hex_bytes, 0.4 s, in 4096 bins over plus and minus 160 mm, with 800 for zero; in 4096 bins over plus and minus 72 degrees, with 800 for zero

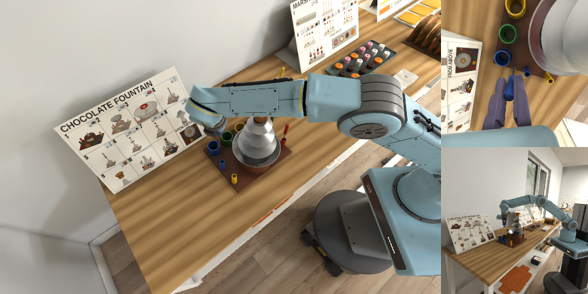R -41 580 396, 10 96 26, 91 2 -42, 11. Camera 1555, -6 87 50, 100 7 0

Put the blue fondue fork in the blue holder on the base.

6339017D17E87EB7F8FFF
